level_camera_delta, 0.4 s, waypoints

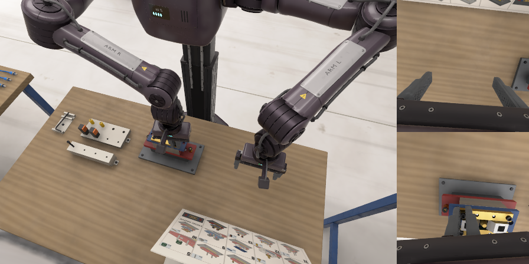R -98 706 352, 0 100 0, -99 0 13, 9. L 159 685 248, 0 100 0, -95 0 31, 110. Base. Camera 857, -2 87 49, 100 3 0

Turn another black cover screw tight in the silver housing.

R497500501500554500515 L500500500 B500500500
